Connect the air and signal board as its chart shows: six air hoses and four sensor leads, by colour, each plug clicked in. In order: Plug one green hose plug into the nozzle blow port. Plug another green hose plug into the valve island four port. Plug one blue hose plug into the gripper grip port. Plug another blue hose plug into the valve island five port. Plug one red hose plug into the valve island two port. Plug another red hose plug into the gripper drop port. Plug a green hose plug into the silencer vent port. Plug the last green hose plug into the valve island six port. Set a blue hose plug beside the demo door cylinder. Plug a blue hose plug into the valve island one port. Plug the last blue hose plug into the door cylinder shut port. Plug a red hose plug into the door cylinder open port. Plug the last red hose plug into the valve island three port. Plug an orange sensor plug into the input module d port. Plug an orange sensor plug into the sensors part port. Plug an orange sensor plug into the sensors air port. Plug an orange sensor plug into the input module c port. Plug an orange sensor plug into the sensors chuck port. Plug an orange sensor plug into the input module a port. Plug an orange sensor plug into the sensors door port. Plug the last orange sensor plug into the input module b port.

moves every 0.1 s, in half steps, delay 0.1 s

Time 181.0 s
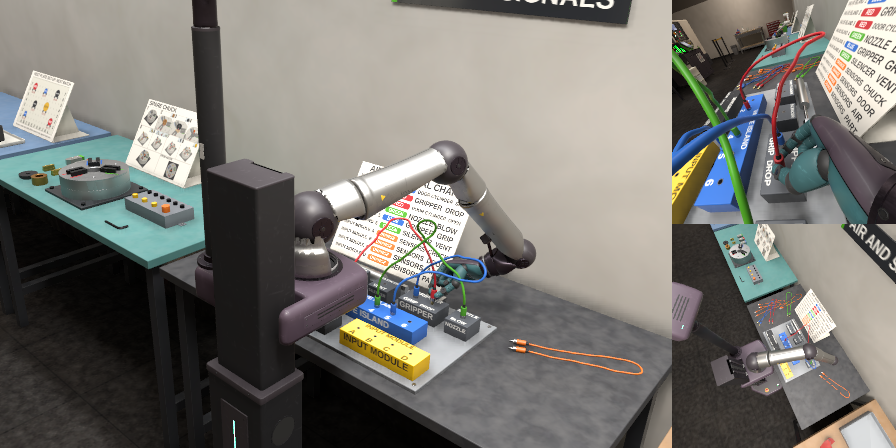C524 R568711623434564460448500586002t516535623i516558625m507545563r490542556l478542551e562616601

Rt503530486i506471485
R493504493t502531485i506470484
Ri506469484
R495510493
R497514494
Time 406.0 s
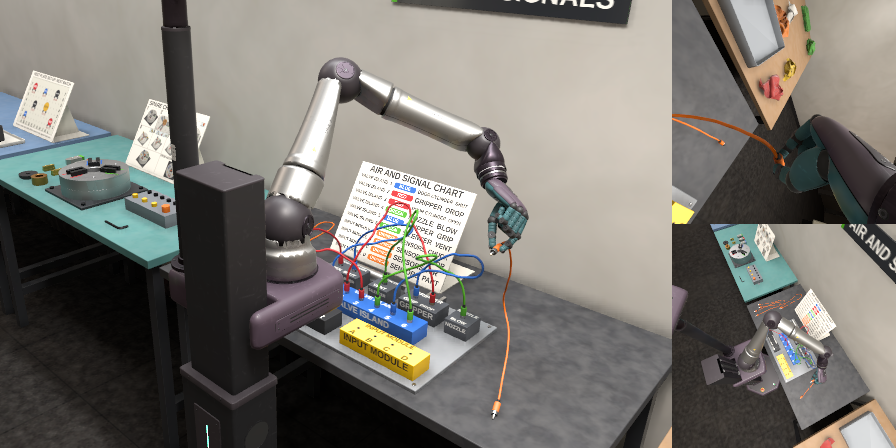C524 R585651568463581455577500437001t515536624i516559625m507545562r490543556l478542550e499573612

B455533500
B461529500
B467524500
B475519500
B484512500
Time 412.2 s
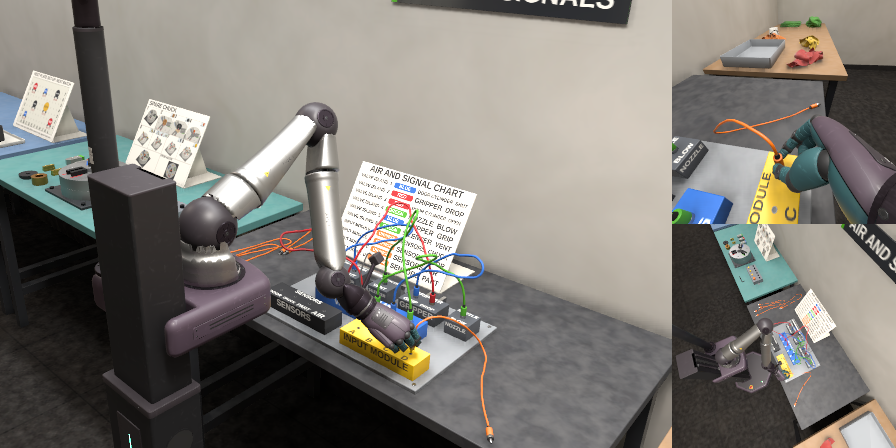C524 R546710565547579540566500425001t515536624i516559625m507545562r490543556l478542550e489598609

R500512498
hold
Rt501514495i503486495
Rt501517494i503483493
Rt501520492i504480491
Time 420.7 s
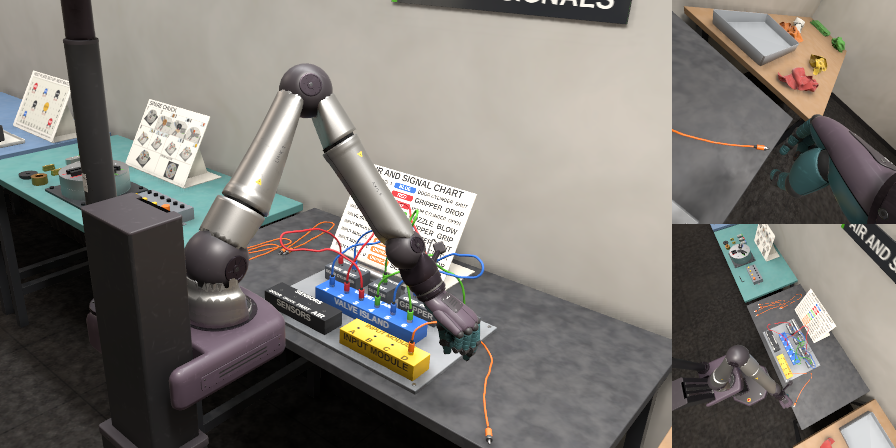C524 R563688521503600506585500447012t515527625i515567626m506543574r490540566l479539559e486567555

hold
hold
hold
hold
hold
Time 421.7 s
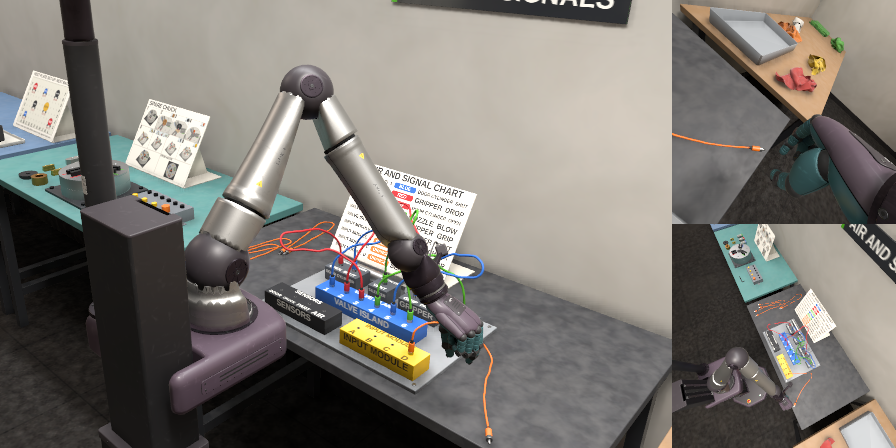C524 R563688520503600504585500448012t515527625i515567626m506543574r490540566l479539559e486567551

R526500496474484514500
R530500495468482517500
R534500495464482518500
R534500495460480518500
R534500495460480516500
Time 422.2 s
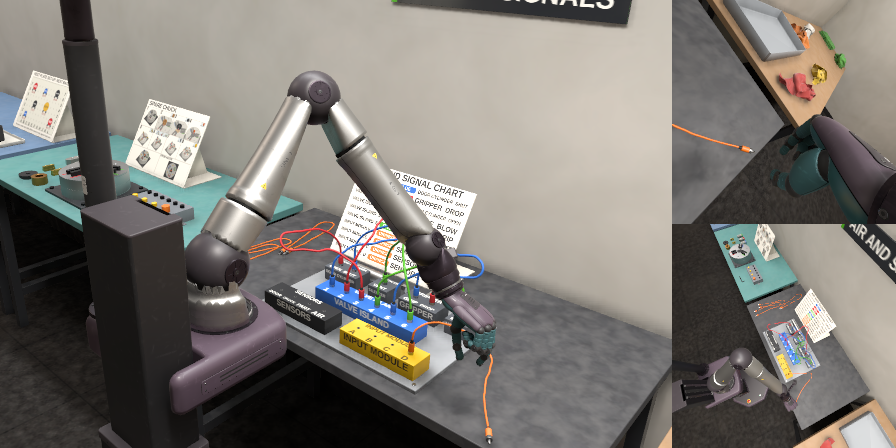C524 R569688519492598483591500458012t515527625i515567626m506543574r490540566l479539559e490570553

R532506495460480514500
R532514495460480514500
R532530495459480512500
R532548495459480510500
R528566496459480510500
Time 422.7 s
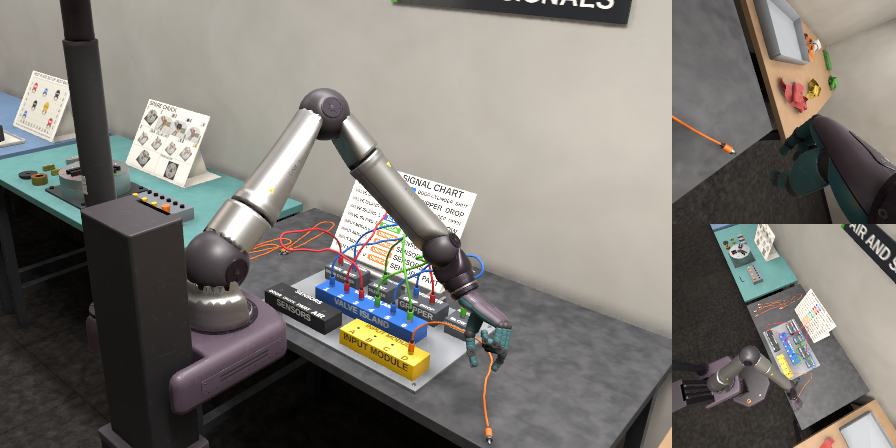C524 R576691517486587453596500472012t515527625i515567626m506543574r490540566l479539559e494579560

R526578496461480508500
R520588499463482508500e521622559
R514596498468484505500e518626552
R508592499478488503500
R502580498
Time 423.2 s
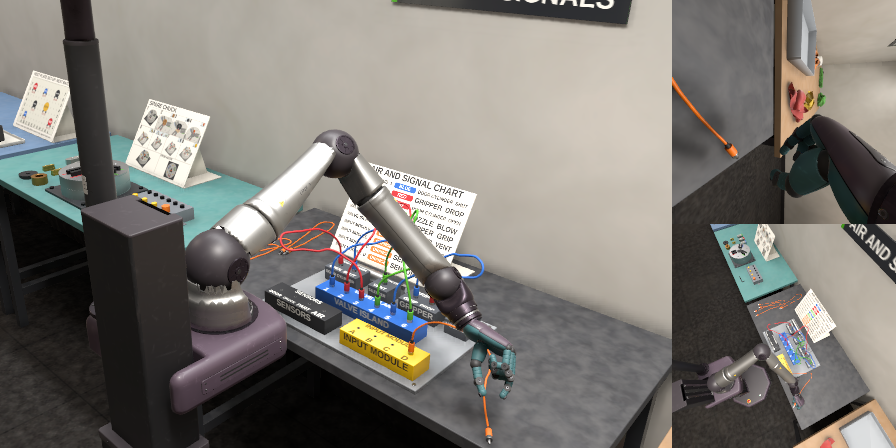C524 R581708515489571430599500484012t515527625i515567626m506543574r490540566l479539559e500603573

R500562498496498499500
R500544498
R500526498
hold
hold
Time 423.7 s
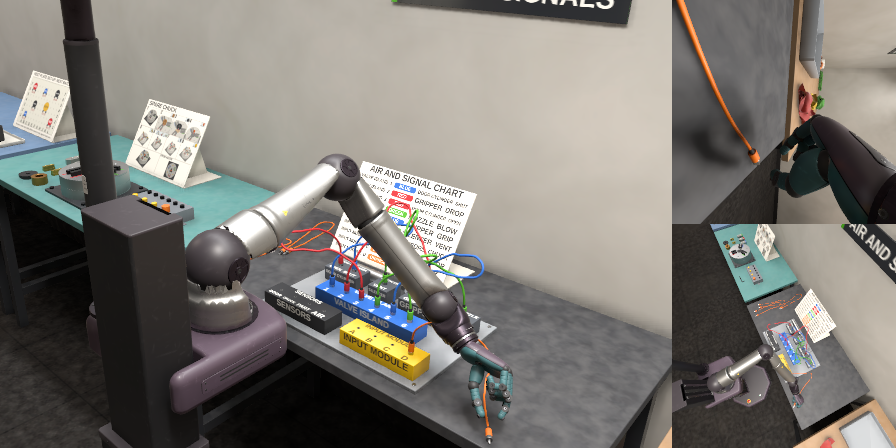C524 R581719515490568428599500486012t515527625i515567626m506543574r490540566l479539559e501617576

hold
R499512504494500501500t500502500i500498500
R500526510488500502500t500507499i501493499r500500499l500500499
R500540514480502503500t500501500i500498500r499500500l500499500
R502546514478502503500t500499500
R499544508482502503500t500498500l500500501
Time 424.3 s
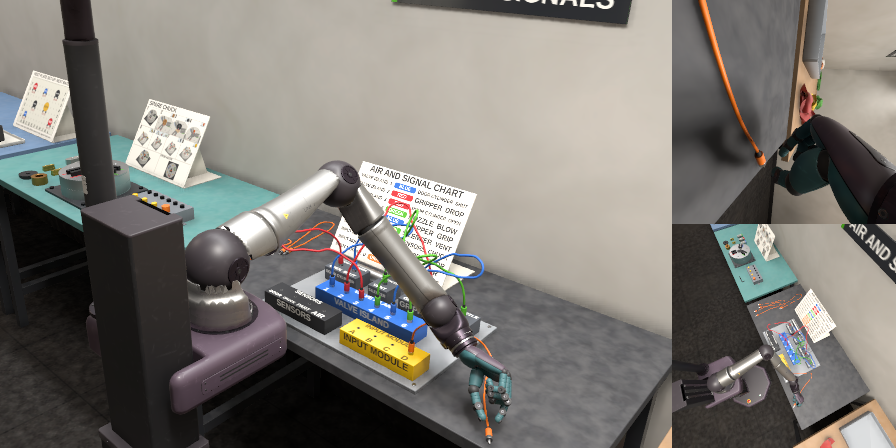C524 R581722516489564424599500486006t515531624i516562625m506543574r490540566l479539559e502622577

R498538502
R498526498
R500518498
R500510498
hold
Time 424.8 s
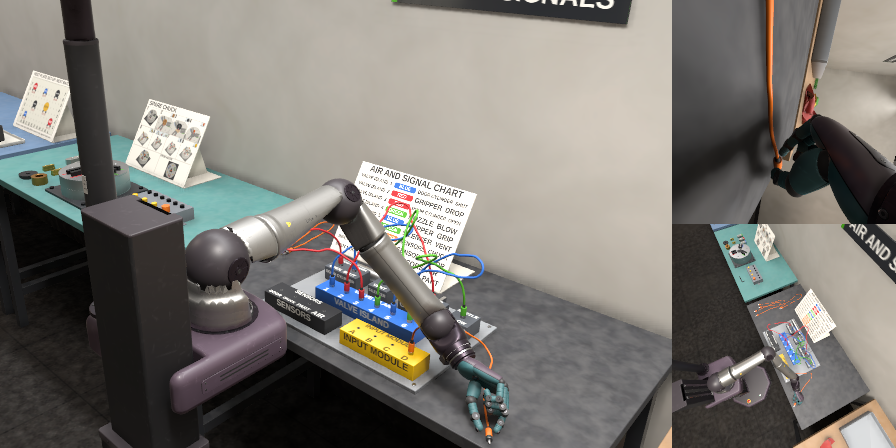C524 R581729517488558419599500485009t515530624i515564626m506543574r490540566l478539560e503631577

R497502494
R499500492
R498500488
R498500488
R498500488i500499500
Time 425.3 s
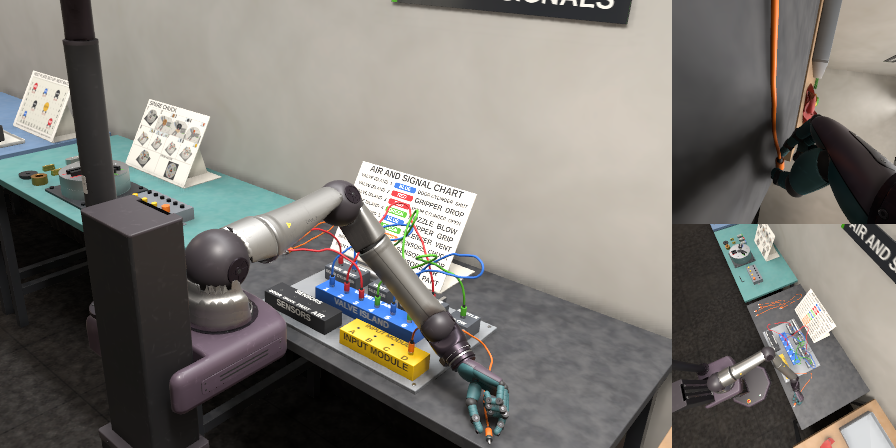C524 R581730517488558419599500485009t515530624i515564626m506543574r490540566l478539560e503632577

R498500490
hold
hold
R497500496
hold
Rt501500501
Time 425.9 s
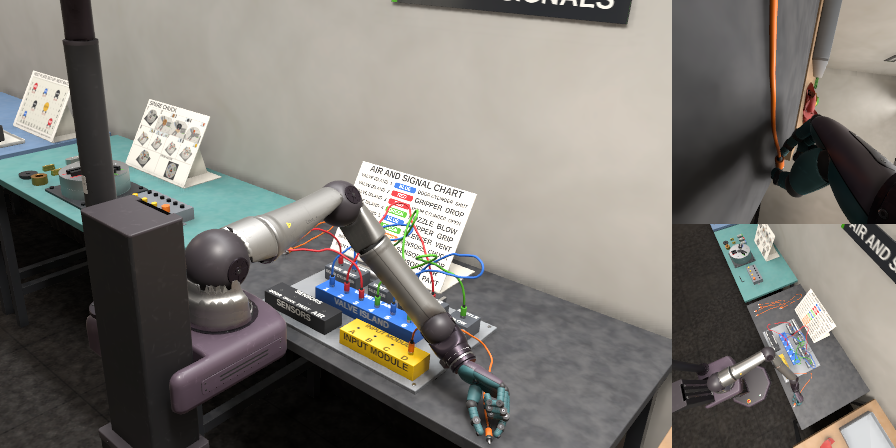C524 R581730515488558419599500485009t515530624i515564626m506543574r490540566l478539560e503632577

Ri500500499
hold
R500500500498504500500t501500500
R500498500
hold
R500498500500502500500
Ri500501501
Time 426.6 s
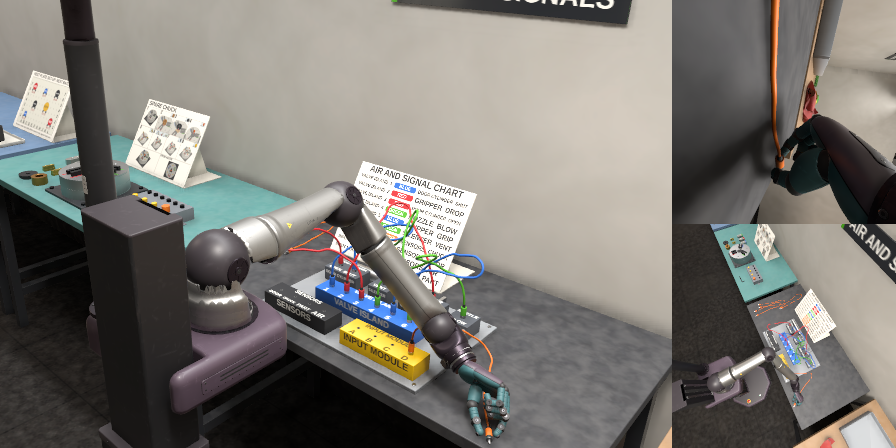C524 R581730515486557419599500483008t515530625i515563625m506543574r490540566l478539560e504632577

hold
hold
Rt500506500i500495500
hold
Rt500506500i500494500
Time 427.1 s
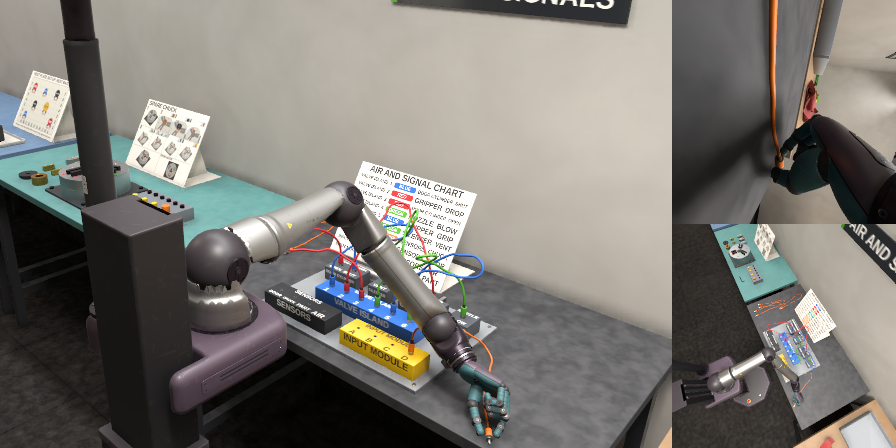C524 R581730515486557419598500483005t515533625i516562626m506543574r490540566l478539560e504632576

Rt500502500i500499500
R498500498t500508497i501493497m500500499r501500499l500500499
Rt501514495i502486495m500500497r501500497l501500497
Rt502518493i503482493
Ri503483494m500500497r500500497l501501497
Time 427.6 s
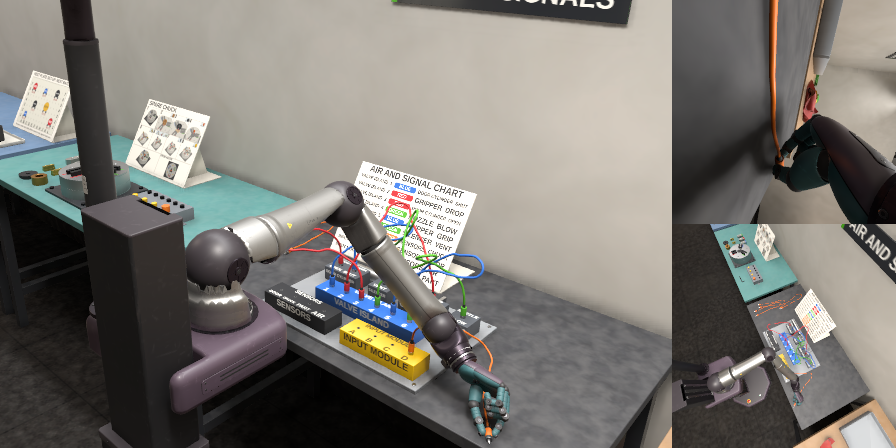C524 R581730515486557419598500483001t515536624i516559625m506544572r490540564l479539558e504632576

Rm500500497r500500497l501500497
Rm500500497l500500498
Rm500500497r500500497l500500498
hold
Rm500500497r499500497l500501498
hold
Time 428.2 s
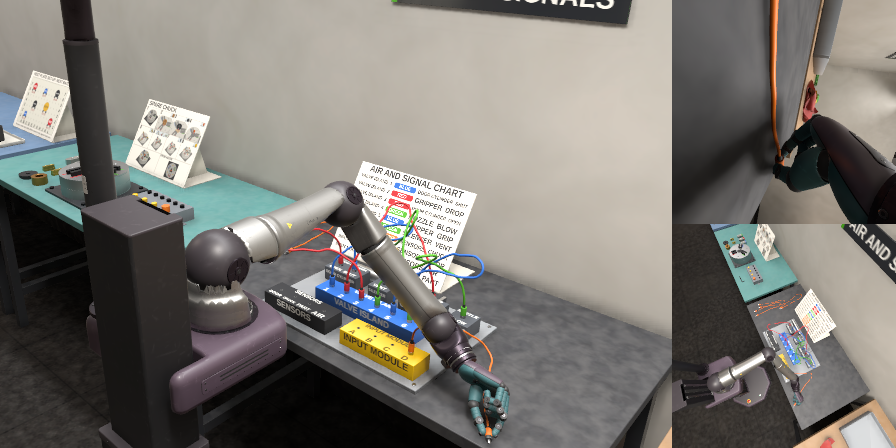C524 R581730515486557419598500483000t515536624i516559625m506544568r491540560l479540554e504632576

R500496498t502519493i503480492m500500497r500501498l500501498
R500478498t503521492i504478491m500500497
R500454498m500501498r500501499l500501499
R500418500t503522491r499501499l500501499
R498390500i501478490m500501499
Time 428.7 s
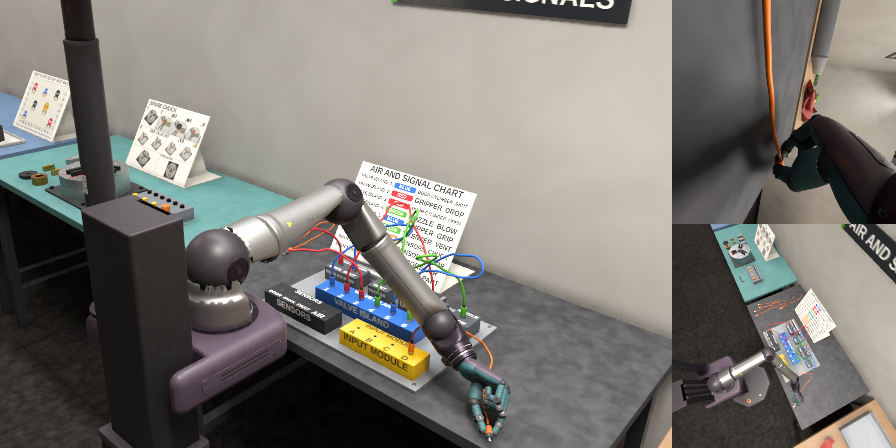C524 R581727515486557419598500483000t515536624i519559626m506544563r490541557l478541552e503629577

R496370501500504500500e484388490
R492360499500510500500t505521492r500502499
R490356502500516500500t508520492i497478489
R488356502500522500500
R484358504500528502500t511520492i498478490
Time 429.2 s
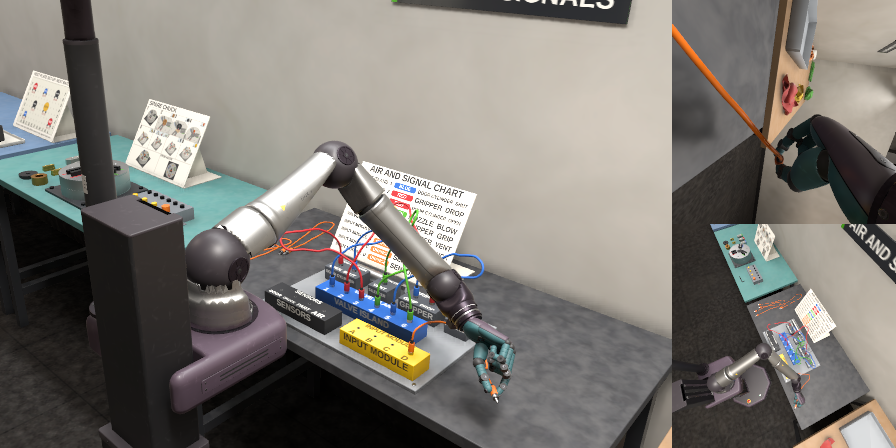C524 R580701516483557420598500479000t511538623i522558625m506545562r490543556l478542551e499607575

R481358505500534502500
R481358505500536502500i503479491
R479358505498538500500
R479360505498540500500t500522491
R477368506498544500500t498522491
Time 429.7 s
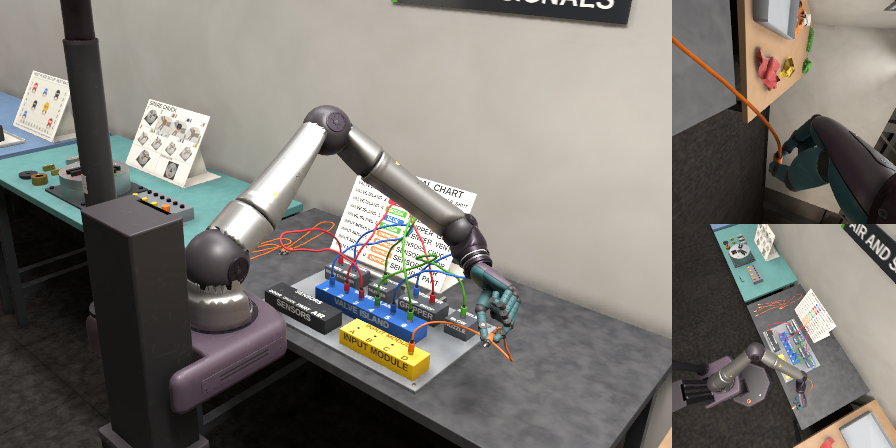C524 R576671517465557426590500457001t522536624i517558625m506545562r490543556l478542551e495588567

R475398506500546502500
R473436506500548502500
R473468506500550502500
R472488504498550500500t498522491
R474496504498548500500
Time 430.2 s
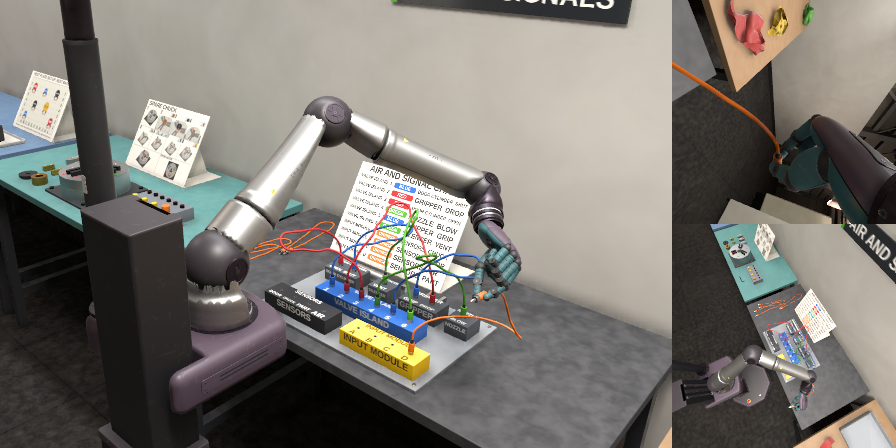C524 R570651520442557442571500430001t521536624i517558625m506545562r490543556l478542551e497584563

R474500504500544500500t497519493i502482493
R478498501500538500500t496512496i500488496
R480500501500532500500t497509497i501490497
R484498500500524500500
R488500502500518502500
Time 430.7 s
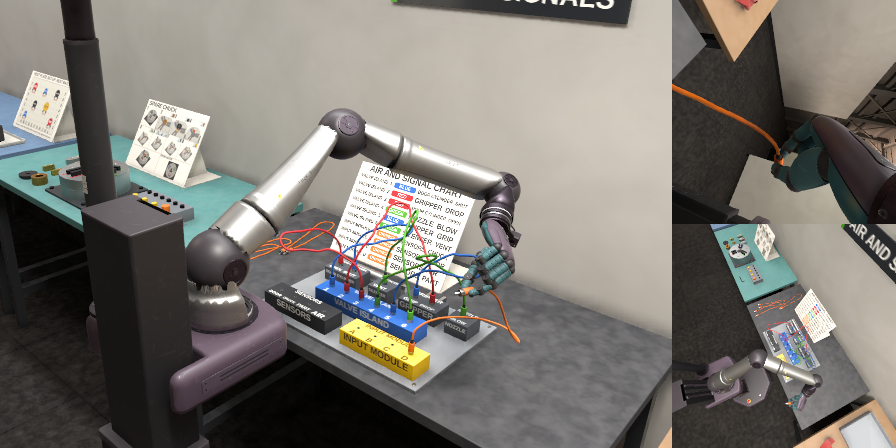C524 R564651521427557461547500412002t517536624i516559626m506545562r490543556l478542551e504589561

hold
R496500499
hold
Rt500511497i501488496
R498498498
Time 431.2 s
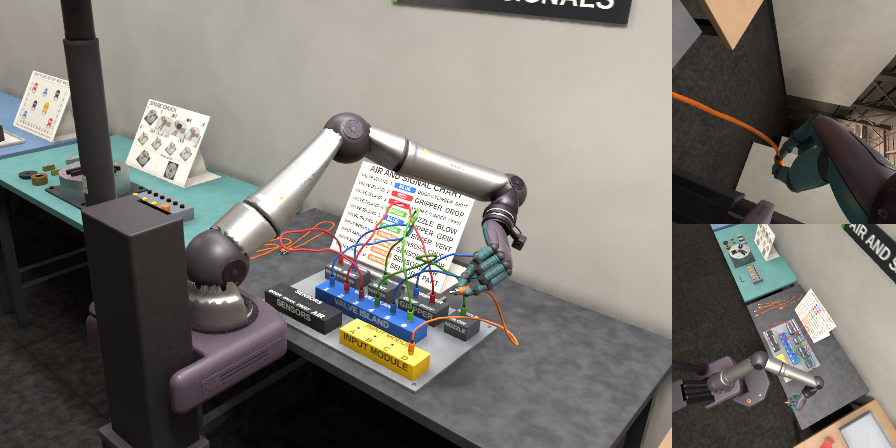C524 R563651522424556467540500408002t516535624i516559626m506545562r490543556l478542551e505591560

Rt501512496i502487495
hold
Rt501513496
Rt501514495i502487495
Ri502486495 B501504500
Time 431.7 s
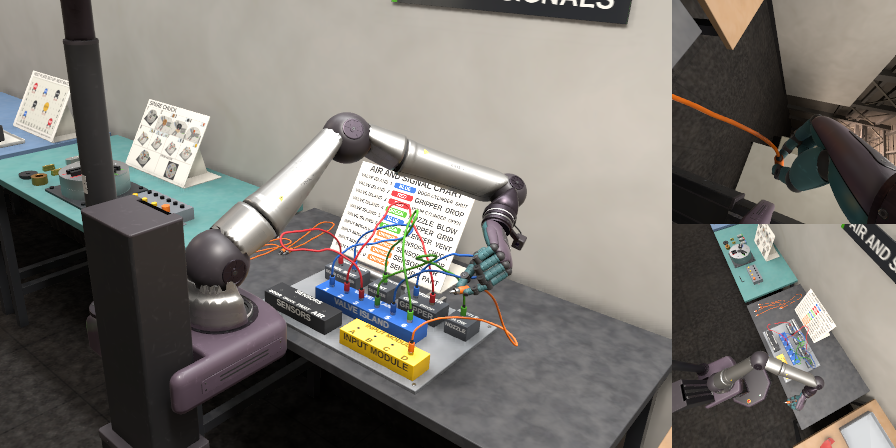C524 R563651522424556467540500408002t516535624i516559625m506545562r490543556l478542551e505591560

Rt501515495 B502511500
B504520500
Rt501516495i502485495 B505529500
Ri503484494 B507536500
B508543501
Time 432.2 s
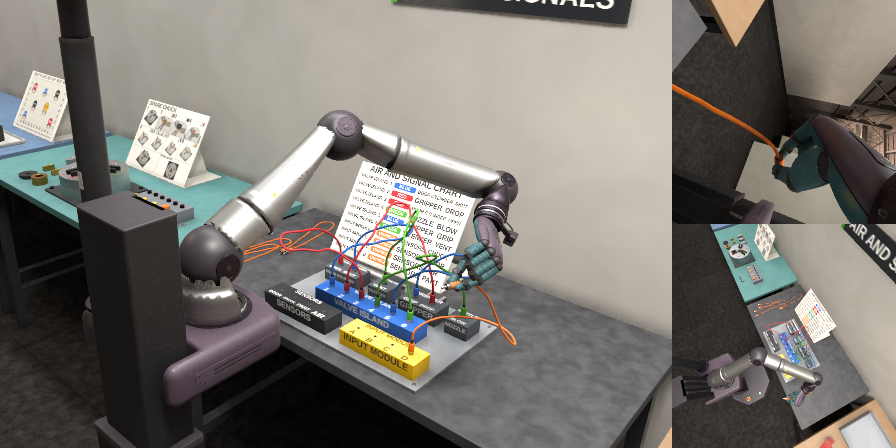C524 R558651528424556467540500408001t515536624i516559625m506545562r490543556l478542551e500591566

Rt502516494i503483493 B509550501
Rt502517494 B510555500
Ri503483493 B511560500
Rt501518493i503482493 B512564501
B513566501
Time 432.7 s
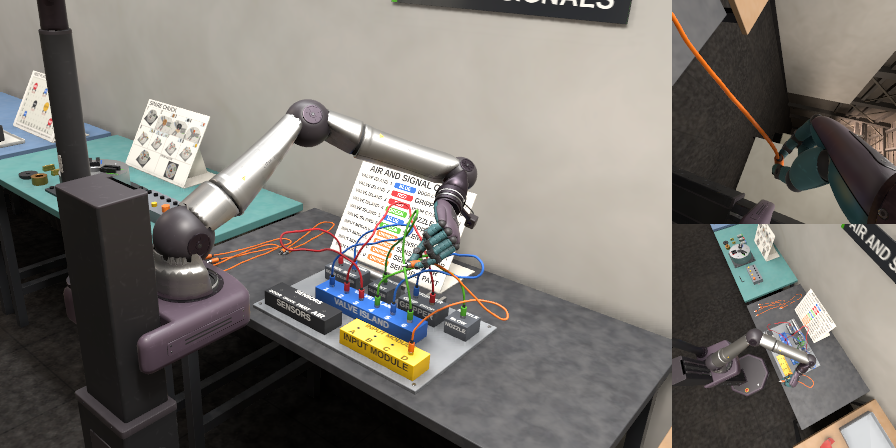C524 R541651551424556467540500408001t516535624i516559625m506545562r490543556l478542551e483591589

Rt502519493 B513568500
Ri503481492 B513569500
B513568501
Rt502520493i504480492 B512566501
Rt502520492 B512564500
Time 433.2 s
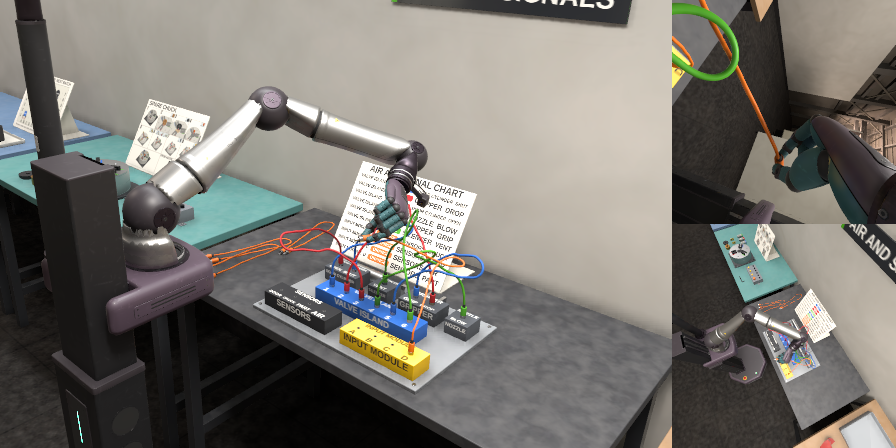C524 R518651582424556467540500408001t516536624i516559625m506545562r490543556l478542551e460591619

Rt502521492i504479491 B511560500
B510555501
Ri499478490 B509550501
Rt506520492i497478490 B508543500
Rt508520492 B507536500
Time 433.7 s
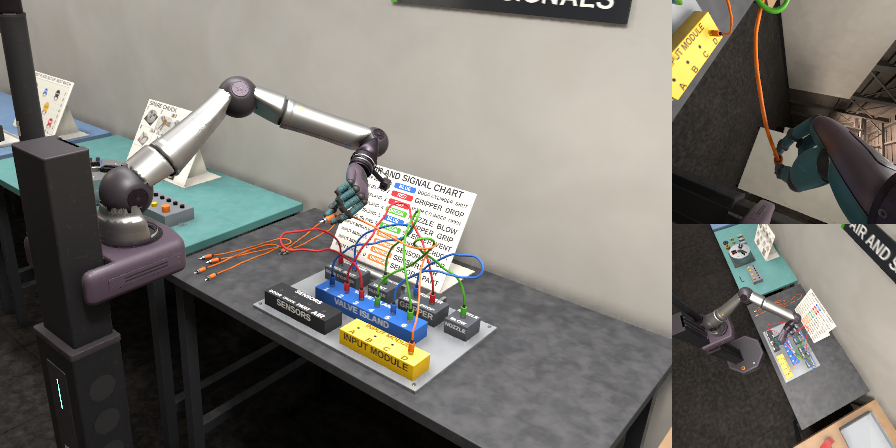C524 R498651608424556467540500409000t512538624i523558625m506545562r490543556l478542551e440591645

Rt510521492i502478490 B506529500
Rt507519493i504481492 B504521500
B502512500
Rt498515495i502486495
Rt496510497i499490496
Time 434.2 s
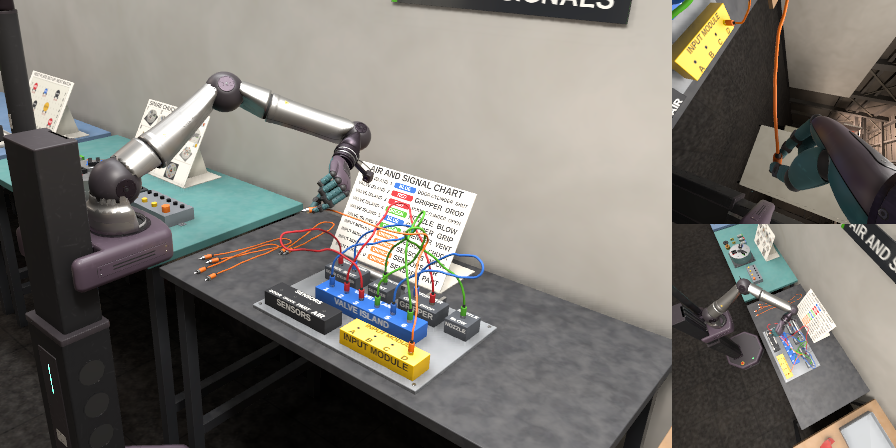C524 R489651619424556467540500409001t520536624i518558625m506545562r490543556l478542551e432591656

hold
Rt498510497
hold
hold
hold
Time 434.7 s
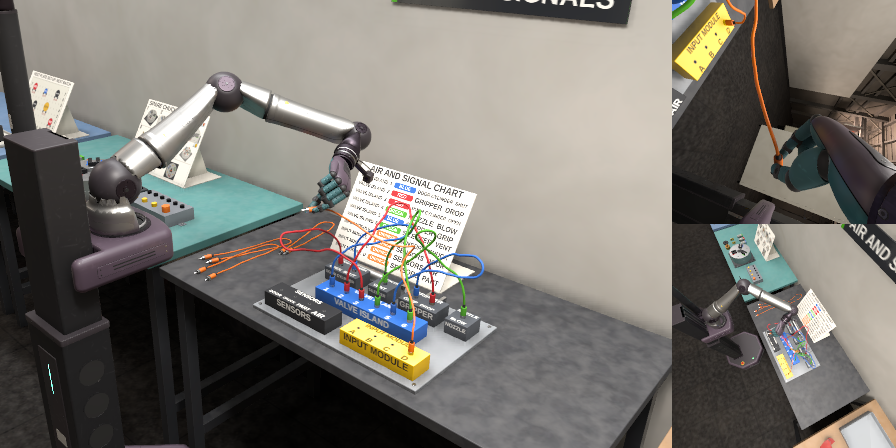C524 R489651619424556467540500408002t517535625i516559625m506545562r490543556l478542551e432591656

hold
R494498499500506500500
R488498500500514500500
R480498501501524494500
R474498504504528487500
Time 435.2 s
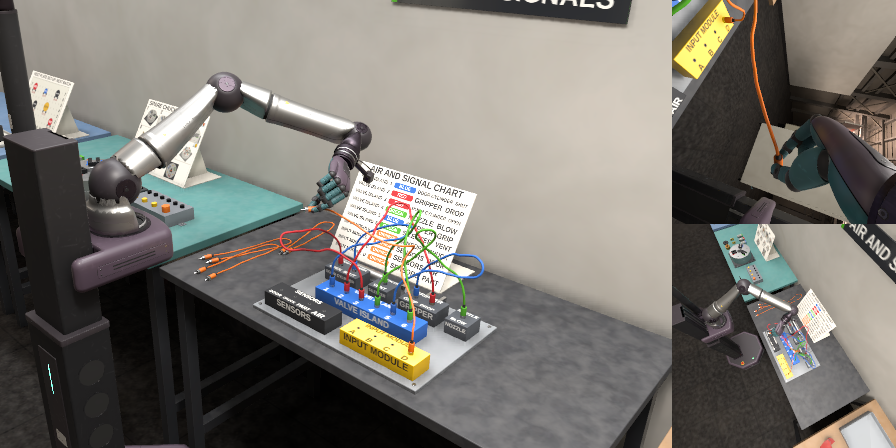C524 R488651619423556469538500407002t517535625i516559625m506545562r490543556l478542551e432591656

R470496505509522476500
R471494507511512466500
R473494506514500459500
R479494505514490457500t498512496i502489496
R482494503514486457500
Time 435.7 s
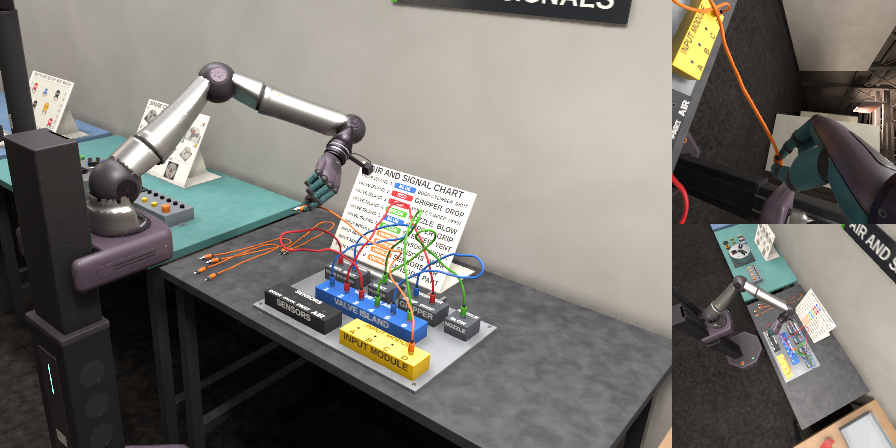C524 R484651621431571482526500403002t517535625i516559625m506545562r490543556l478542551e426583656

R486494502514482457500t499514495i502487495
R490494500514482459500t500516494i503484494
R491496497516482459500t501518493i503482493
R493496495516482459500t501516494i503484494
R495496495518482459500t501518493i503482493
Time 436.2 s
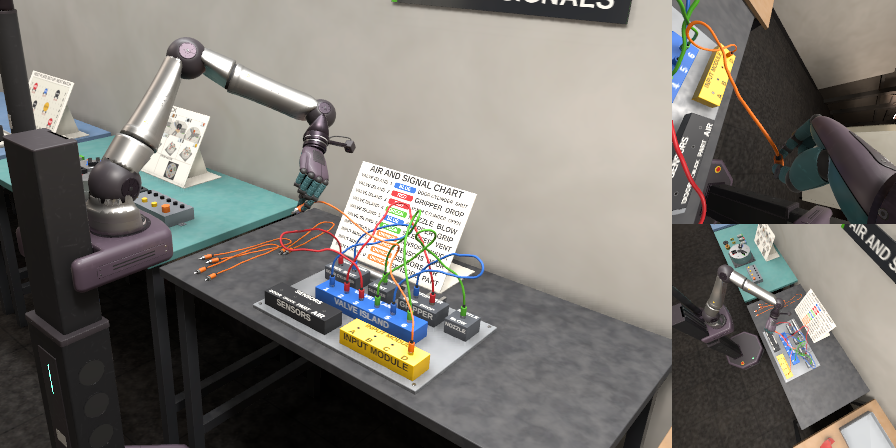C524 R482651622458589484537500407001t516536624i516559625m506545562r490543556l478542551e409569654

R497496494518482461500t500515495i503484495
R499496494520482460500t500518494i503482493
R499498492521482462500t500511497i502488496
R499498492523482462500
R499498492523482462500t500510497i502490497
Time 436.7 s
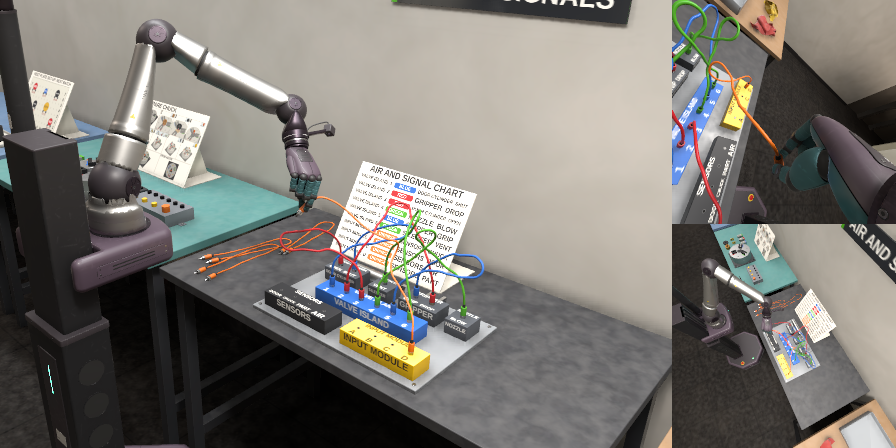C524 R483651621487599493549500413001t515535624i516559625m506545562r490543556l478542551e394558646

R499500492525482464500t500512496i502489496
R499500492525482464500t500511497i501490497
R500502490527482466500
R500502490527482466500
R500508490527482466500t501511496i502488495
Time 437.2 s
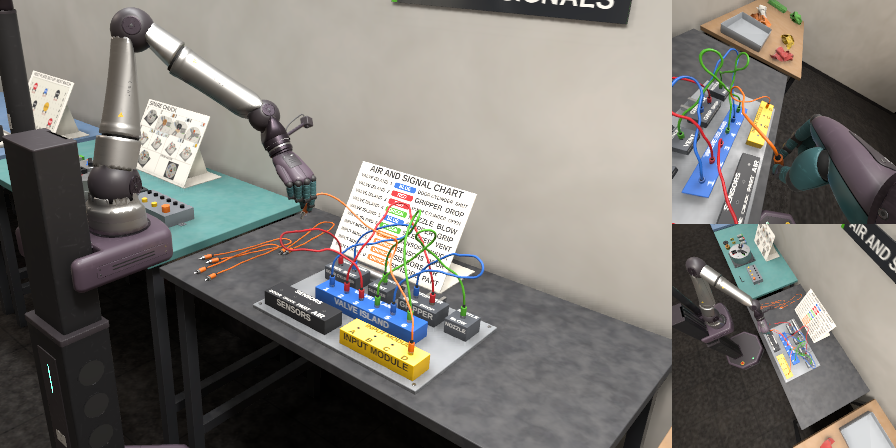C524 R484651620514598511560500420002t515535625i516559626m506545562r490543556l478542551e384552636

R500522490529482467500t501510497i502488496
R503542491529482467500t500511496
R503572491530482469500t501514495i503486495
R503600491528482471500t501516495i503484494e610550574
R501622492523486478500t501517494i503481493
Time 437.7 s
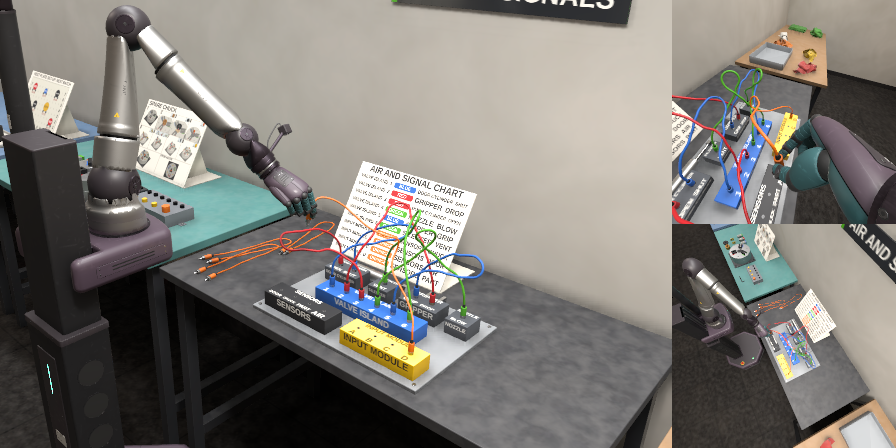C524 R486657619534588533570500429001t515536624i516559625m506545562r490543556l478542551e386551634

R497636494516492487500t502519492i503479491
R495640495509496495500t502522491i504477490
R495640495e628646594
R497632494e607644577
R497620496e584636562
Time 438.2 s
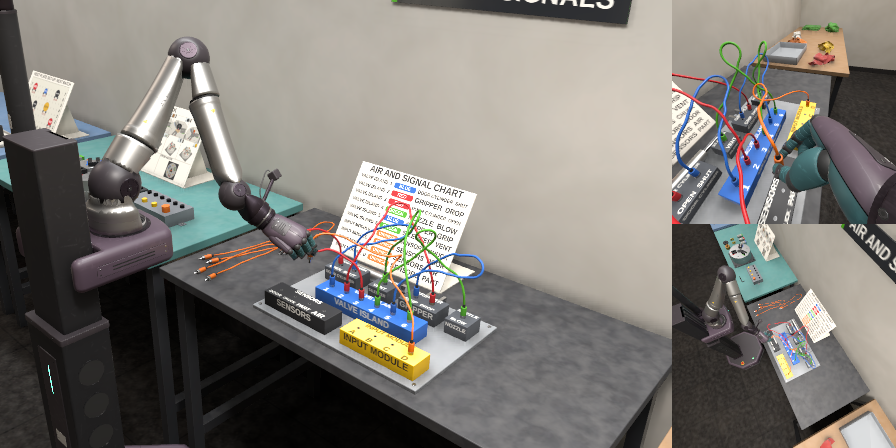C524 R486684619539580545575500434001t515536624i516559625m506545562r490543556l478542551e415573655

R497602496t501515495i503484494
R497584496t501512496i503486495
R497564496t500509497i502489496
R498546498
R498526498
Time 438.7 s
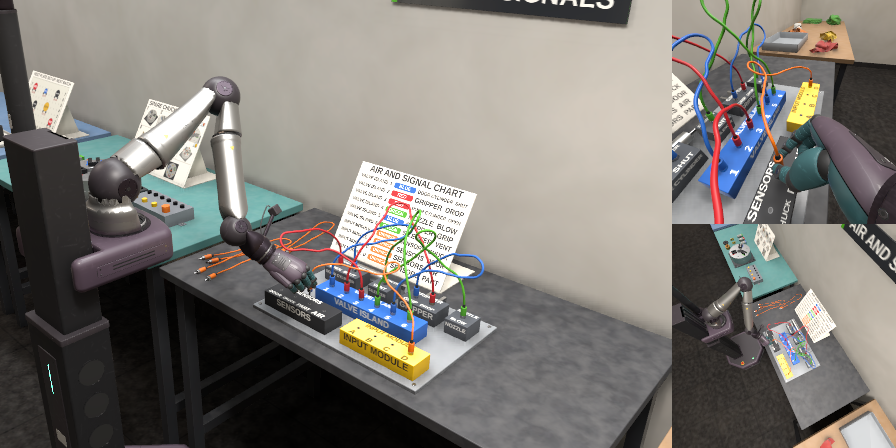C524 R486705619539580545575500434002t515535624i516559625m506545562r490543556l478542551e429596664

hold
hold
hold
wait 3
R500502498
R502506498
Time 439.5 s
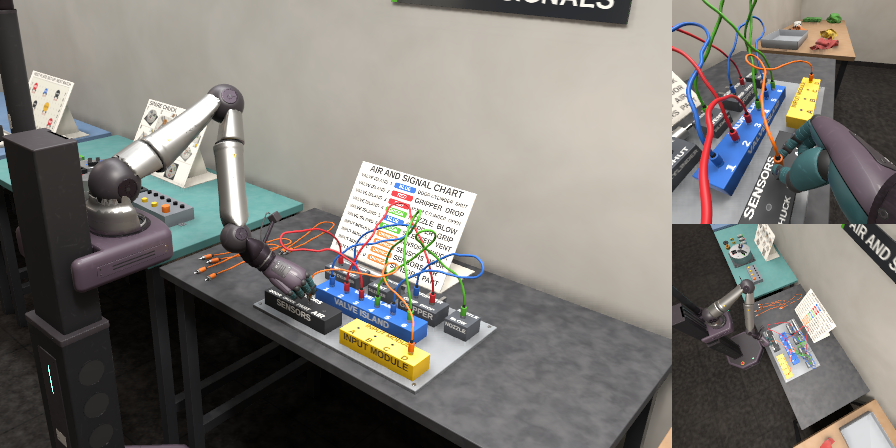C524 R486708619539580545575500434002t515535624i516559625m506545562r490543556l478542551e430600664

R502508498
R502510498
R500510498
R500512498
hold
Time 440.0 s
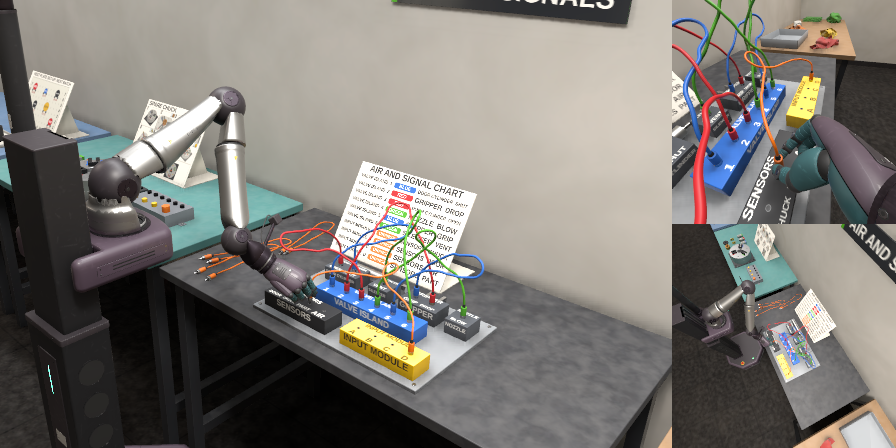C524 R486710619539580545575500434002t515535624i516559625m506545562r490543556l478542551e431602664

hold
Rt501513496i502488496
Rt501515495i502486495
Rt501517494i503484494
R498502500t501519493i503481492
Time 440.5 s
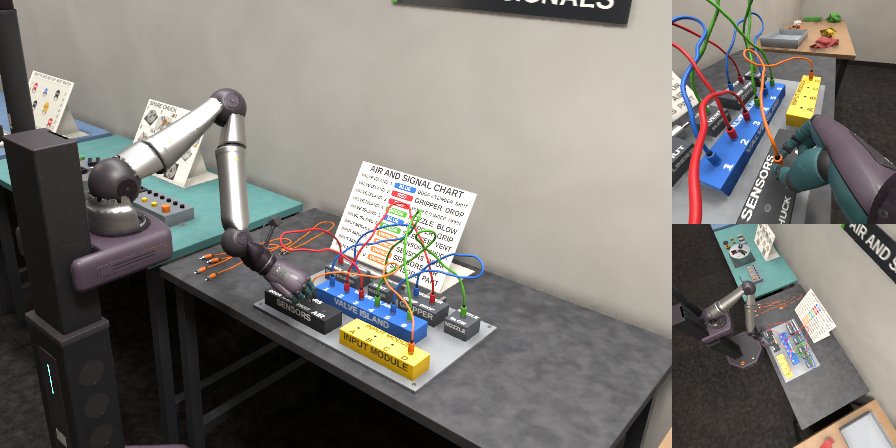C524 R486711619540580545575500434002t516535624i516558625m506545562r490543556l478542551e432603664

Rt502529487i505472486m500500501
R494504501t503533484i507468483
R492508501
R492512501
R492516503i507468482
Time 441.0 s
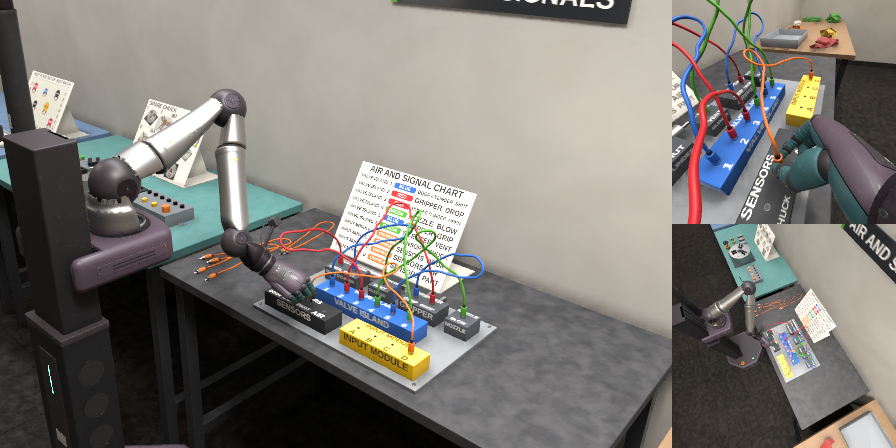C524 R486711619540580545575500434000t516536624i516558625m506545563r490543556l478542551e432603664

R492518503500500500500
R493520505e498524512
R493522505
R493522505
R495520505
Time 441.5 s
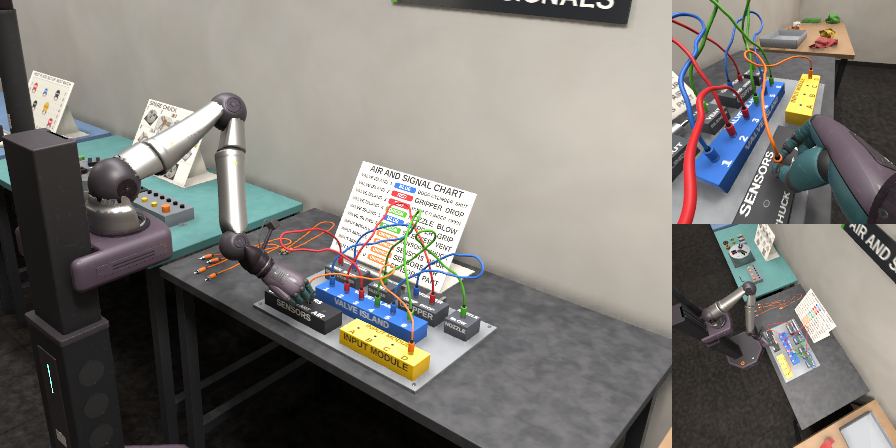C524 R485713619541580545574499433000t517536624i516558625m506545563r490543556l478542551e432606666

hold
R493518507t503533484i507469484m500500499
R495514507
R497508505
R497506505
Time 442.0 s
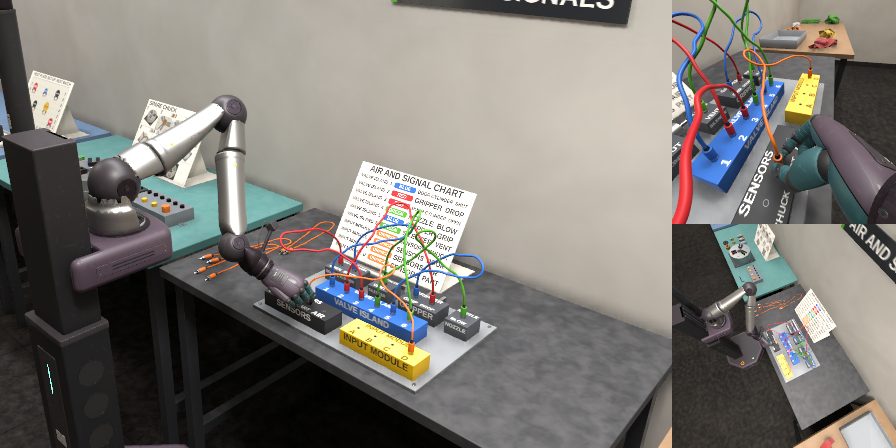C524 R485714619541579545574499433000t517537624i516558625m506545562r490543556l478542551e432607666

R497506505
R497506505
hold
hold
R498500502
R500494502
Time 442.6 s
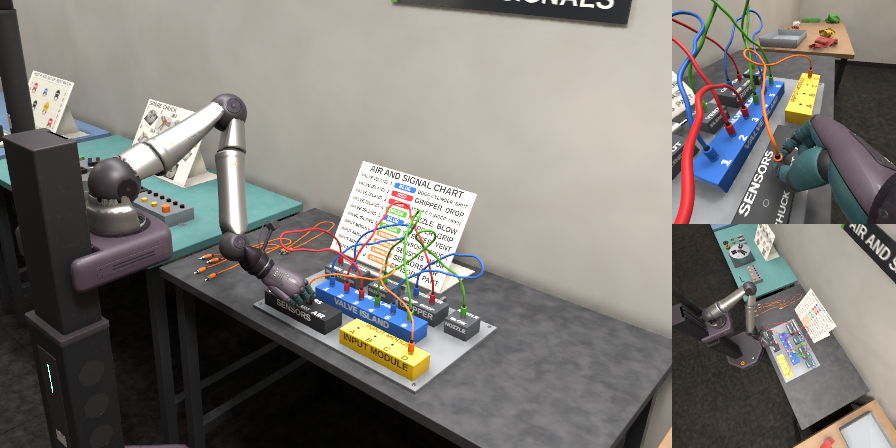C524 R485713619541580545574499433000t517537624i516558625m506545562r490543556l478542551e432606666

hold
hold
R498496500
hold
hold
R498498498500500500500
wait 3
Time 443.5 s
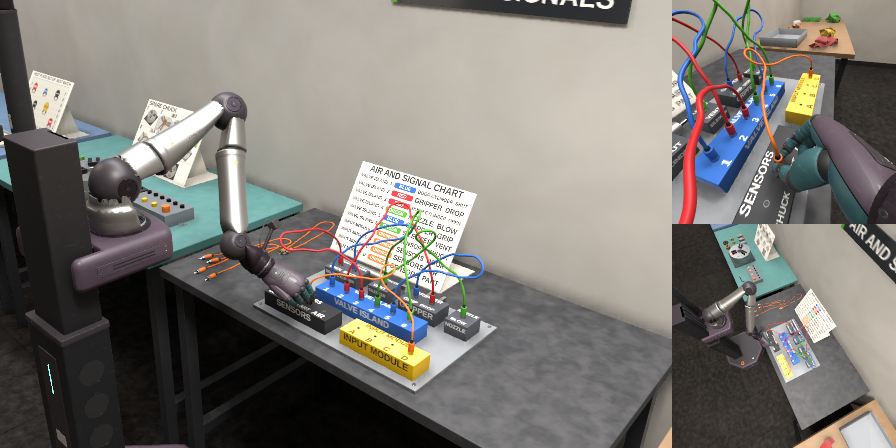C524 R485713619540580544575500433000t516537624i516558625m506545562r490543556l478542551e432605665

Rt503521492i504480492
Rt500504499i500496499
Rt500498500i499502500
Rt500496500i498503500
Rt500492500i499506500m500500502r500499501l500499501
Rt499492500i499507500m500497504r500499502
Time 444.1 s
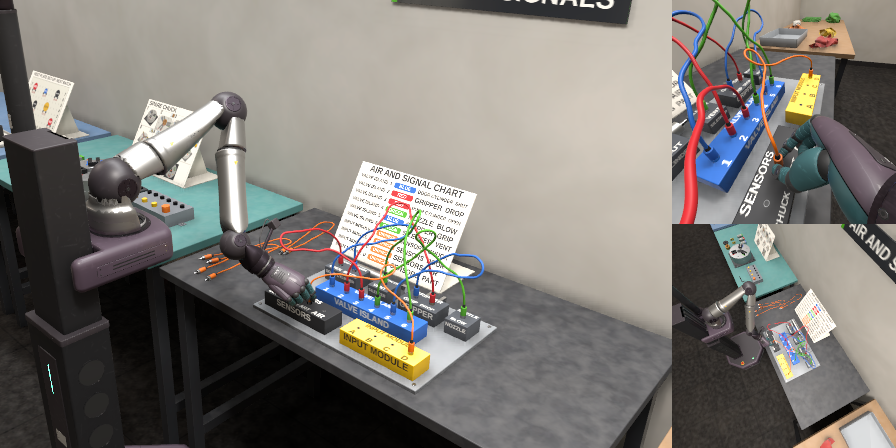C524 R485713619540580544575500433004t516534624i516562626m506545562r490543556l478542551e432605665

Rt499495500i499504500m500500505r500498506l501498505
Ri500501500m500498505r500499504l501499504
R497494496i500499500m500500507r500499507l501499506
R493476491
R485450484m500501504r500499503l500499503
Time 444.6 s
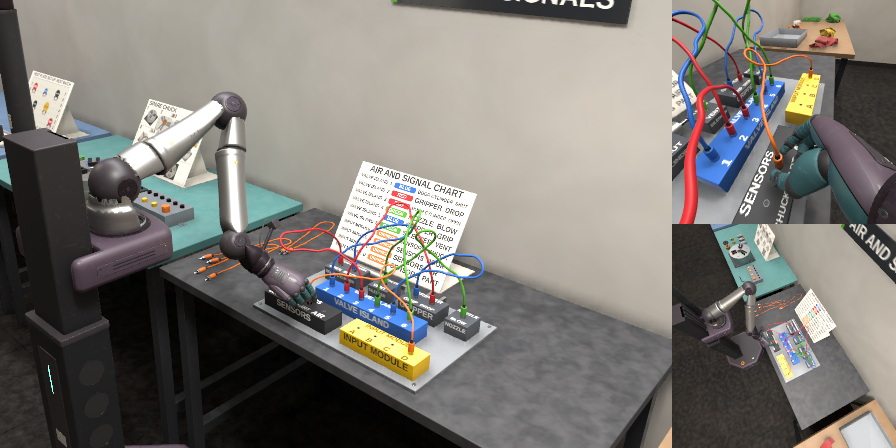C524 R485713619540580544575500433013t515527624i515567626m507542570r490541562l479540556e432605665

R481418479502500500500r500500501e476418475
R481394479r500500501l500500501e458390466
R485376484m500500501e435366455
R493368491e410352441
R495362497e390348426
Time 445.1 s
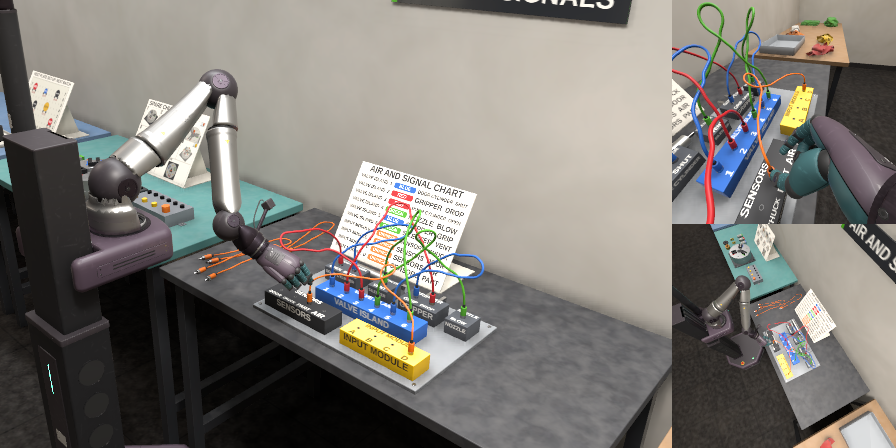C524 R482696615540580545575500433013t515527624i515567626m507543574r490540566l478539560e425587660

R496362501498498500500e367352411
R491364505494498503500e344360394
R480382517489498508500e338386391
R463422536482498517500
R448462555477498522500
